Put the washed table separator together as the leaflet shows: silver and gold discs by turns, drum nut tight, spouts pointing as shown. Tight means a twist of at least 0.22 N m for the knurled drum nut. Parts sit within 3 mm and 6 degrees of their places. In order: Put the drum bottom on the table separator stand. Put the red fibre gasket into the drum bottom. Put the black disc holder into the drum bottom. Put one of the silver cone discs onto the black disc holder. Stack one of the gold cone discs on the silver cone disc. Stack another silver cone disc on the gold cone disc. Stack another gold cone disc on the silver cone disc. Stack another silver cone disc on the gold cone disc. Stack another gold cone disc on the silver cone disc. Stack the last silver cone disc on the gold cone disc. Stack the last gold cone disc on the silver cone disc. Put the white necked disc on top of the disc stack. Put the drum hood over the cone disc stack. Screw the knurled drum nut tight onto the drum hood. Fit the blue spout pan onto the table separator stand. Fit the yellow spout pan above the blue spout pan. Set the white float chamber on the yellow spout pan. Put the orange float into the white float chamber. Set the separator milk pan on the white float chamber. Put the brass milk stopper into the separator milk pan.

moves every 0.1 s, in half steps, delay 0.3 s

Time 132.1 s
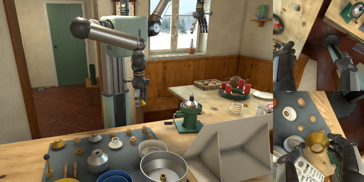C519 R507607506501600502525498597069t500453645i523533647m500540647r477532647e438508488 L614518624500600500423500437126t500576645i523426647m500426647r477426647e571444686

R599474527e601468533
R603474529e601476538
R600478528e597490544
R603478529
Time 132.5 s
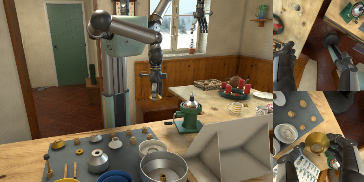C519 R530601512501600503525497597069t500453645i523533647m500540647r477532647e461501491 L614518624500600500423500437126t500576645i523426647m500426647r477426647e571444686

R600480528
R600486528
R600490528
R598496528
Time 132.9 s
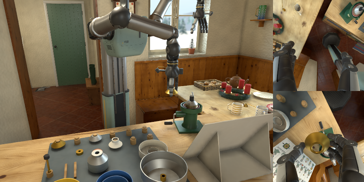C519 R551597517501600503525497597069t500453645i523533647m500540647r477532647e482497501 L614518624500600500423500437126t500576645i523426647m500426647r477426647e571444686

R591504526500500497500
R562522518
R532540508
R508546501
